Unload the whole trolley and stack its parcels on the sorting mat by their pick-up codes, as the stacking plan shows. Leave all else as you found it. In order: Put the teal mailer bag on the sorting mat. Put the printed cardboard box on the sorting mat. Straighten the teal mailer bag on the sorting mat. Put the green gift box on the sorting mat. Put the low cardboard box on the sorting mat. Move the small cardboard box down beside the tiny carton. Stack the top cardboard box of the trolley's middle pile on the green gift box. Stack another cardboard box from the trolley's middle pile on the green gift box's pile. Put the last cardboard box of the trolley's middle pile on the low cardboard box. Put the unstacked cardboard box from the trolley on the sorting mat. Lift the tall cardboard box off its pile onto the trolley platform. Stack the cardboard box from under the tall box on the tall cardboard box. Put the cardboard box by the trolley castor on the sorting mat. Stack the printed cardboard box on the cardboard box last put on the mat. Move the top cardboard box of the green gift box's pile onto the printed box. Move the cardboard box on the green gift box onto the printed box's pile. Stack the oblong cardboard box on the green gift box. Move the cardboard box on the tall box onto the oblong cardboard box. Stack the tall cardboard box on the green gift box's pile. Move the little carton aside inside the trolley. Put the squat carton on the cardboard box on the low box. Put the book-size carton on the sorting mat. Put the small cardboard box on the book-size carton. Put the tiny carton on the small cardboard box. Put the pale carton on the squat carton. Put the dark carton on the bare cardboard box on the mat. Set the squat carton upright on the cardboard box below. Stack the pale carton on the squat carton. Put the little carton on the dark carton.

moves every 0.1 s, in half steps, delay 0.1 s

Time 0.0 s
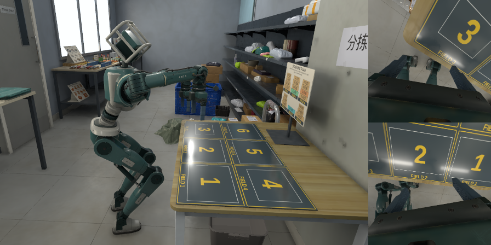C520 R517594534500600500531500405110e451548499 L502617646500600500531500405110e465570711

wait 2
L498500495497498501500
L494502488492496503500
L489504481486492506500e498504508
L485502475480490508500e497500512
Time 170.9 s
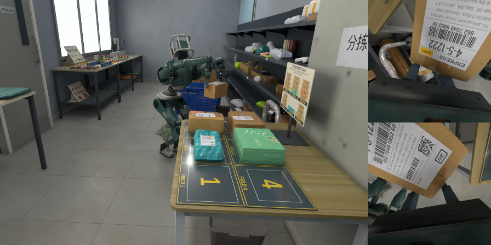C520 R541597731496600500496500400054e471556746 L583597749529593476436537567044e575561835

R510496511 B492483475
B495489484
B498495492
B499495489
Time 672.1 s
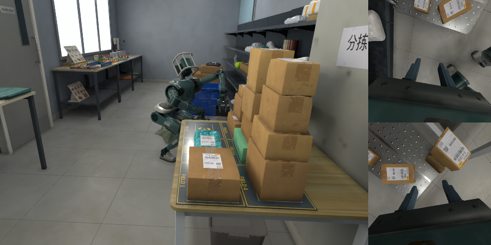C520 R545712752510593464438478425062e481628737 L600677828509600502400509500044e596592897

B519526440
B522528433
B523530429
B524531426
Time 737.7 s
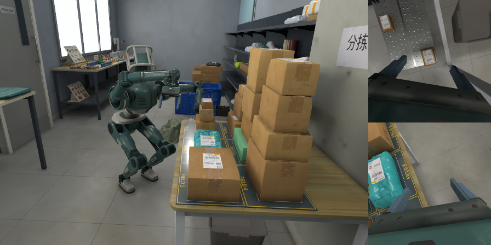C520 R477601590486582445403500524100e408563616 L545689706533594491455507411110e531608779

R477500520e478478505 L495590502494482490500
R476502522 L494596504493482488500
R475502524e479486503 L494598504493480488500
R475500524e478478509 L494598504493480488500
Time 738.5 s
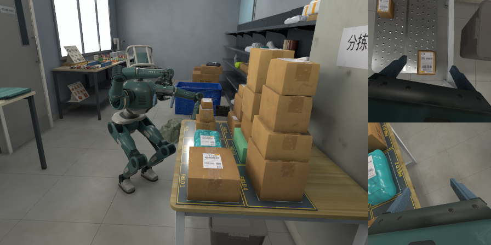C520 R466601600487582444403500524100e398556617 L543730707550586494483504401110e531633761

R481500522 L495580502494482490500e479560456
R484500515 L496564503495486491500
R489500510 L496544503498492495500
R493500505 L497524501499496497500
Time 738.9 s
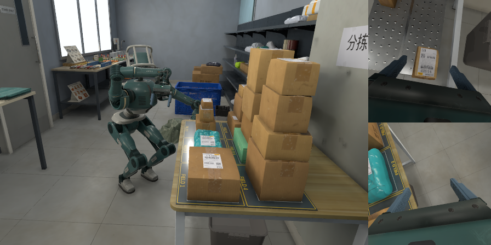C520 R463601604487582445403501524100e396555617 L542746708557582498495500400110e526644754

L499510502498498499500
R500500500
hold
hold
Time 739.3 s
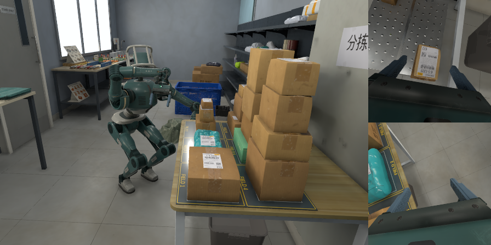C520 R462601604487582445403500524100e396555617 L542749708557582498497499400110e526645753

hold
L507508499
L518518500500498500500
L526534501500496500500
L530544501500494500500
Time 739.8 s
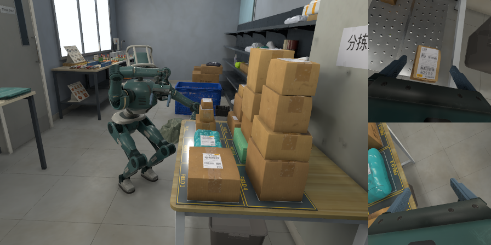C520 R462601604487582445403500524100e396555617 L544750708557582498497500400110e525646753

L529554500e479532470
L524558501500496500500e474536465
L514556502e469538472
L504548500
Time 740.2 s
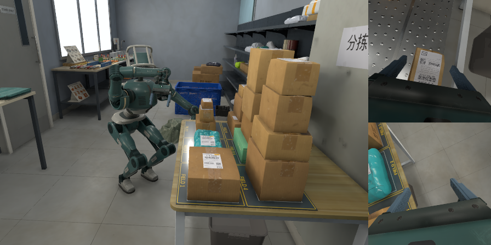C520 R462601604487582445403500524100e396555617 L550762708557582500501500400110e521653747

L500538500
L500528500
L500518500
L500510500
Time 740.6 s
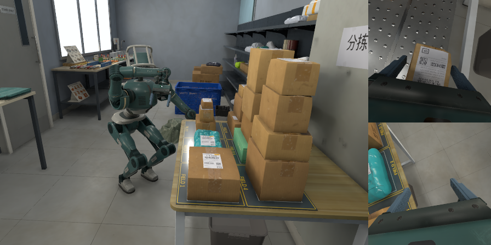C520 R462601604487582445403500524100e396555617 L551771708557582501502500400110e514660742

hold
hold
hold
L500500500500500500493
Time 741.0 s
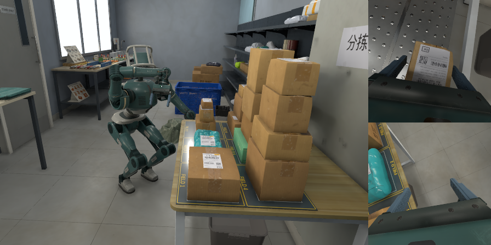C520 R462601604487582445403500524100e396555617 L551772708557582500501500400110e513661742

hold
L500500500500500500493
L500500500500500500493
L500500500500500500493
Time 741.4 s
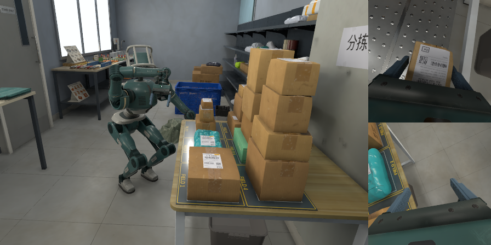C520 R462601604487582445403500524100e396555617 L551772708557582500501499400096e513661742

L500500500500500500493
L500500500500500500493
L500500500500500500493
L500500500500500500493
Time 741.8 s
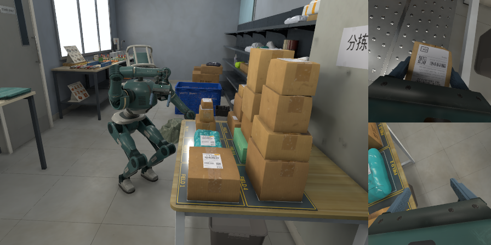C520 R462601604487582445403500524100e396555617 L551772708557582500501499400085e513661742

hold
L500496500500500500493
L502488501500500500504
L506474496500502500500
L512458494500506500500
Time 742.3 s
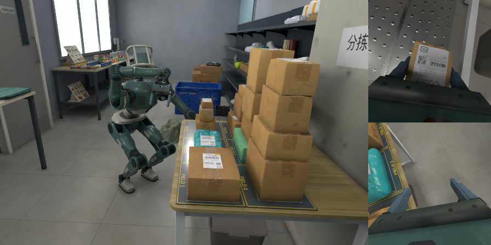C520 R462601604487582445403500524100e396555617 L551771708557582500501499400085e515659744

L522438491500510500500e543448521
L533422487500514500500e550436524
L541412484500518500500e548430530
L546410482502522501500e542428533
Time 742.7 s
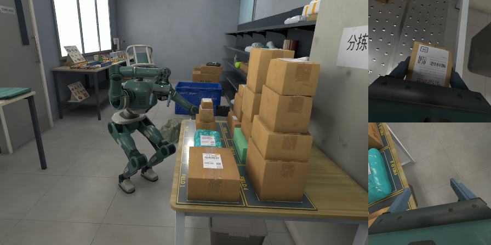C520 R462601604487582445403500524100e396555617 L557756706557582495492499400085e525646750

L550408480500524500500e535428533
L548408479500524500500
L550406480500524500500e521440544
L551406478500524500500
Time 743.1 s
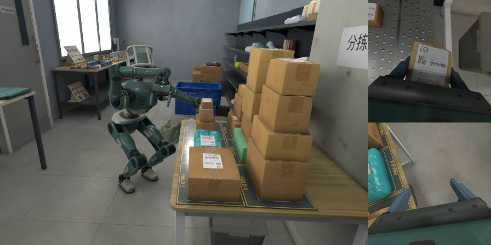C520 R462601604487582445403500524100e396555617 L567736702555582485474500403085e532631758

L550408480500526500500
L550408480500524500500
L549408481500524500500e505450531
L547408481500524500500
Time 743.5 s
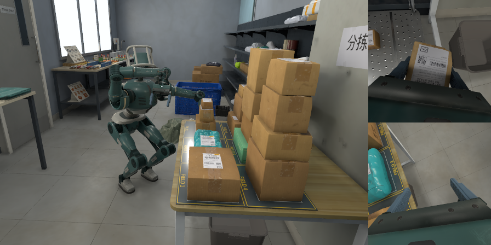C520 R462601604487582445403500524100e396555617 L578715697551582475457500410085e534618765

L548406479501524498500
L550406480501524498500e499460515
Re500492500 L545406484500526500500e498466519
Re498496504 L539406492500526500500e497464521
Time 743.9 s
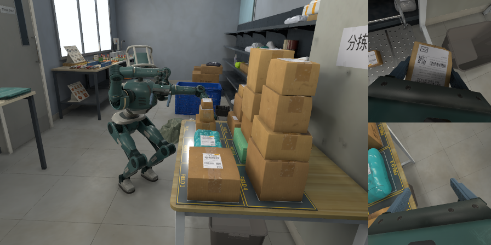C520 R462601604487582445403500524100e396554617 L588695693546582466441500419085e534609769

L527406500500524500500
L519400511500524500500
L511400519500524500500
L507398523502526501500
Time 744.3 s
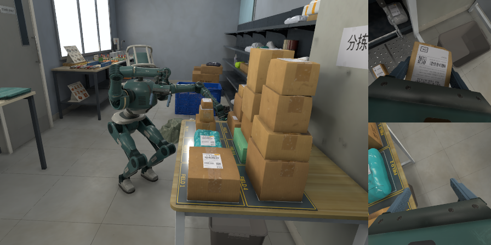C520 R462601604486582445403500524100e396554618 L593676693540582459429500430085e532604774

L503400526502526501500
L502398528500524500500
L502398528500524500500e489482523
L502398528500524500500e490476515
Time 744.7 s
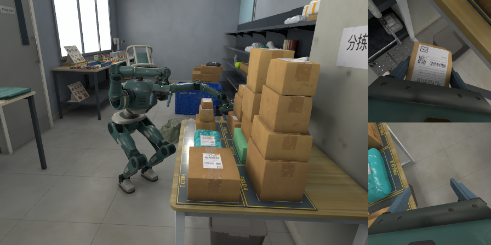C520 R462601604487582445403500524100e396554618 L594651700530582451415500447085e529600784

L502398528500524500500
L501400529500524500500
L502398528502526501500
L502398528502526501500
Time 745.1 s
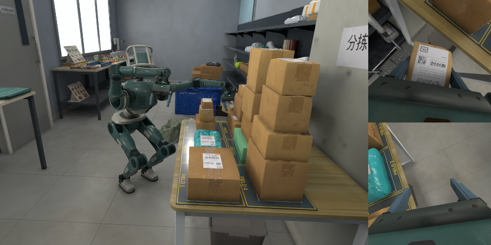C520 R462601604487582445403500524100e396554618 L594629706521582446407500463085e528595785

L503404526500522500500
L502414523500520500500
L500432518500516500500e503468475
L501452512500510500500
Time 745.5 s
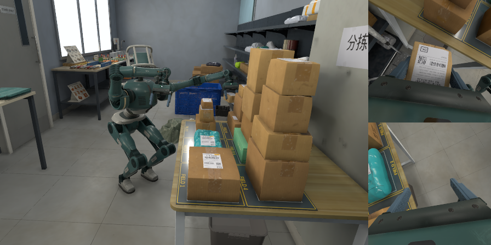C520 R462601604487582445403500524100e396554618 L595609712511582443402499480085e529589780

L503470508500506500500
L501488503
hold
hold
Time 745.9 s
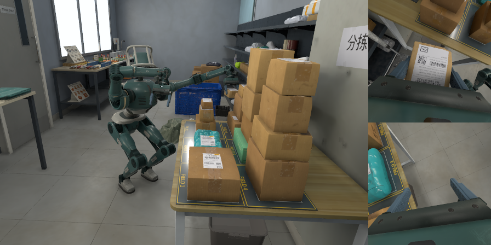C520 R462601604487582445403500524100e396554618 L595603713509582443401500484085e529587778

hold
R500498500 L500496500
R500490500e501492498 L500488500e500488500
R500478500e501480498 L500476500e500474500
R500466500e501468498 L500466500e500464500
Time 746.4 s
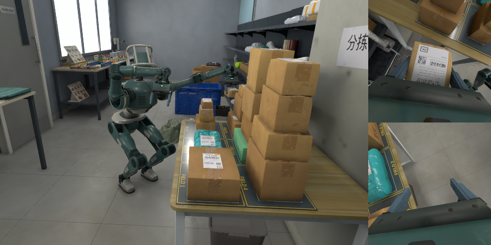C520 R462598604487582445403500524100e396552617 L595601713509582443401500484085e529585777

R500458500e500460500 L500458500e501460498
R499448502e499454502 L500448500e500454496
R497448501e499456502 L500448500e500452496
R500454500e499458502 L500454500e499456497
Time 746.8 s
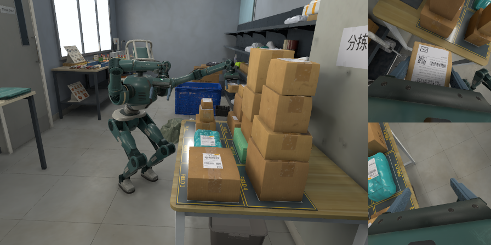C520 R462588604487582445403500524100e396543618 L595590713509582443401500484085e529575777

R501462498e500460500 L500462500e500462500
R500464500e500460500 L500462500e499462502
R500460500e500460500 L500458500e500458500
R500460500e500462500 L499460502e500460500
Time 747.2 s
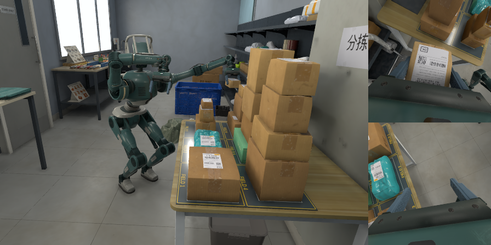C520 R462579604487582445403500524100e396534618 L595582713509582443401500484085e529566777

R500462500e501462498 L500462500e500462500
R500462500e501460498 L500460500e500462500
R498460499e500458500 L500458500e500458500
R498460499e500460500 L499460502e500460500
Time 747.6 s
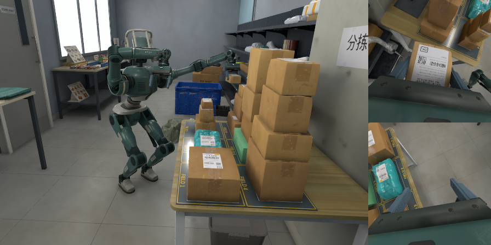C520 R462570604486582445403500524100e396525618 L595573713509582443401500484085e529557777

R500460500e500460500 L500460500e500460500
R500460500e502460501 L500460500e500460500
R500462500e502460501 L500460500e500460500
R500460500e500460500 L500456500e500458500
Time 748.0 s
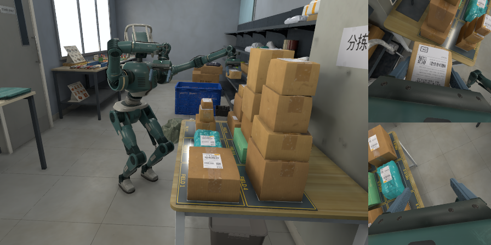C520 R462563604486582445403500524100e395519618 L595565713509582443401500484085e529551777

R500460500e500460500 L498458499e500460500
R500466500e501462498 L498466499e501464503
R500474500e502464496 L500476500e499468506
R500488500 L501488503
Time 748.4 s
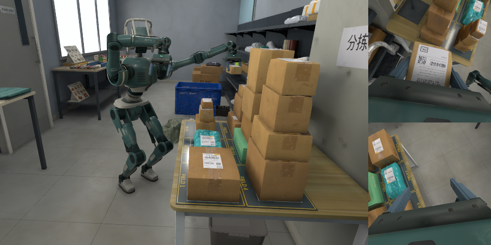C520 R462555604487582445403500524100e396510618 L595557713509582443401500484085e529542777

hold
L500498500
hold
hold
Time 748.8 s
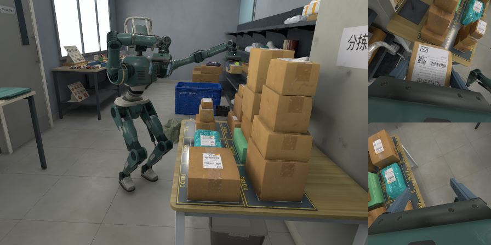C520 R462554604487582445403500524100e396507617 L595556713509582443401500484085e529540778

hold
B503499498
B512494493
B524487487
B536480480
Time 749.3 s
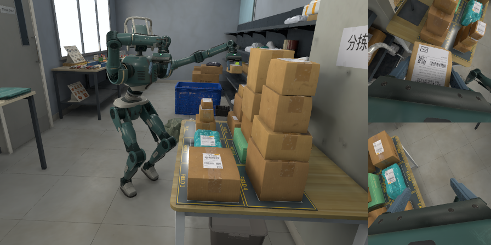C520 R462553601486582445403500525100e395507612 L596556708508581442401500485085e532540770

B544475475
B550472471
B553470470
B554469469
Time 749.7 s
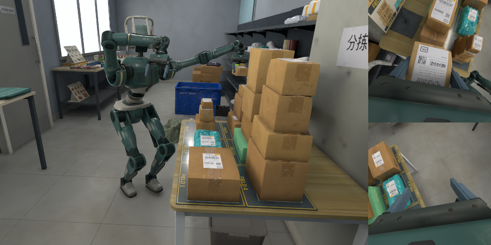C520 R458554574482582446406500533100e393507590 L600556671504582442400500493085e542540736

B552471470
B545475473
B538479478
B528484484
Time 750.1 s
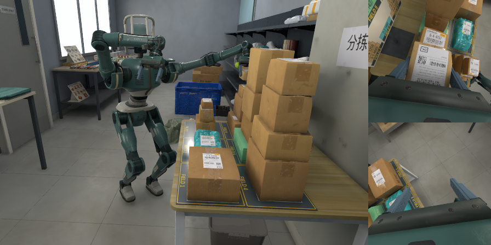C520 R452554549477582448408500540100e389507573 L602556634499582443400500501085e548540709

B517491490
hold
hold
hold
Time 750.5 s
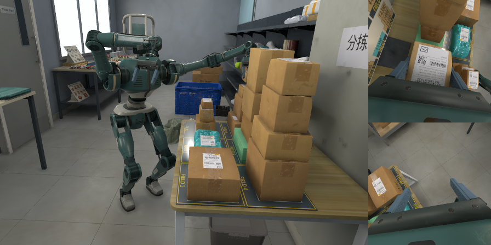C520 R449554539476582449410500543100e387507565 L602556618497582443400500504085e550540695

hold
hold
hold
hold
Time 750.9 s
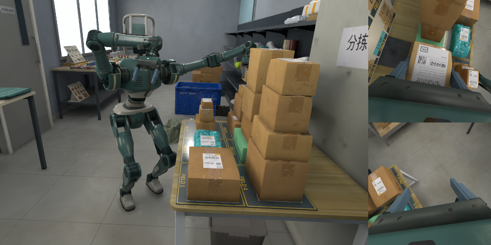C520 R449554539476582449410500543100e387507566 L601556619497582442400500504085e550540696

L499506497
L500516496
L502522496
L502524496
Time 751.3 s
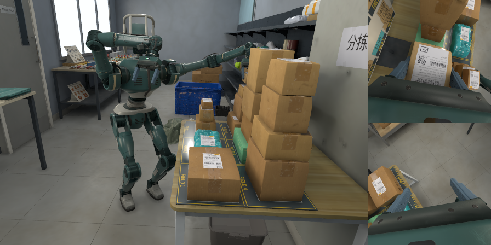C520 R449554539476582449410500543100e387507565 L602559618497582442400500504085e550541696

L499526497
L499524497
L500520500
L500516500
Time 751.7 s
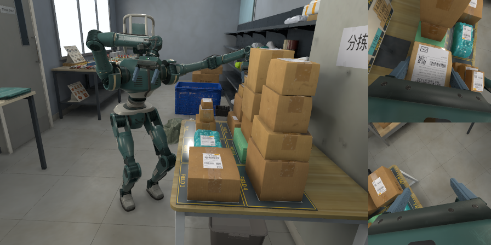C520 R449554539476582449410500543100e387507565 L602564618497582442400500504085e550543697

L500512500
L502516501
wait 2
L503502499500500500500
hold
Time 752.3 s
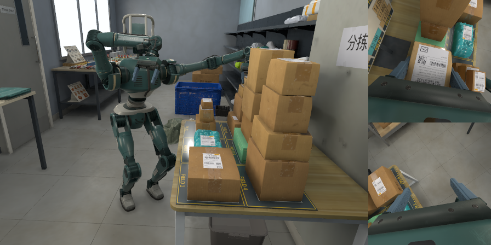C520 R449554539476582449410500543100e387507565 L601565618498581442400500504085e550544698

hold
L500502500
L500500500
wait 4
L500500500500500500525
hold
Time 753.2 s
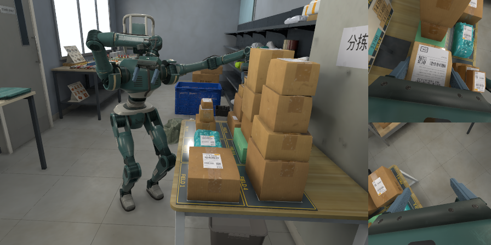C520 R449554539476582449410500543100e387507565 L602565618498581442400500504085e550544698

hold
hold
hold
hold
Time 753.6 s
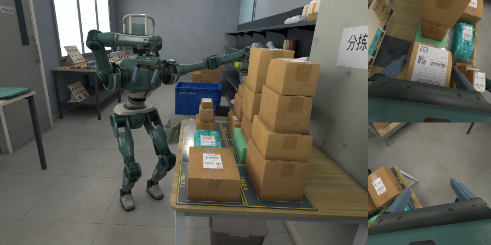C520 R449554539476582449410500543100e387507565 L602565618498581442400500504110e550544698

R500492500 L500496500
R500480500e499480520 L500490500502500501500
R499462502e498472528 L499474502
R496444503e498478523 L495454502
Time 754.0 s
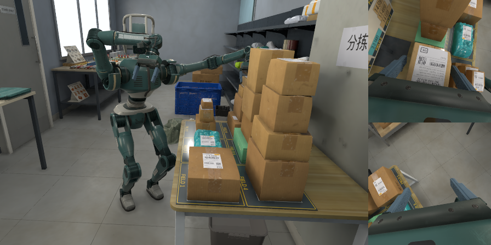C520 R449551539476582449410500543100e387506567 L602563618497582442400500504110e550544697

R490442502e491484518 L484446497502504501500
R479450503 L467452491504506500500
R466468506 L446472487505508498500
R454490509 L426496487506512496500
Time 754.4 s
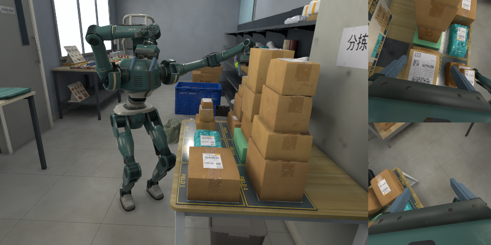C520 R446539540476582449410500543100e385502571 L596553617496583444400500507110e550539694

R446506510 L415516483508514497500
R444514511 L409524481510514498500
R441516512 L405528481510514498500e497504521
R439518511 L404528483509514500500
